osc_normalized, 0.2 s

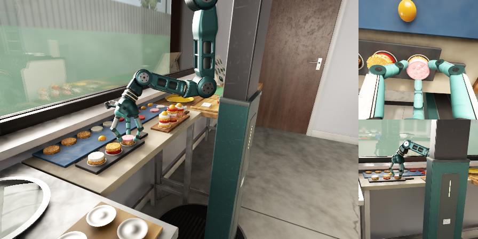R 265 221 40, 0 0 -100, -37 -93 0, 48, tips 0 -33 152, 28 16 152, -27 16 152. Base. Camera -292 851 426, 43 -83 -35, -88 -47 4

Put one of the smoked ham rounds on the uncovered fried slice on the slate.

[0.000, 0.000, 0.000, 0.000, 0.000, 0.027, 0.34, 0.000, -0.026, 0.006, 0.025, 0.019, 0.006, -0.025, 0.019, 0.006, 0.000, 0.000, 0.000]
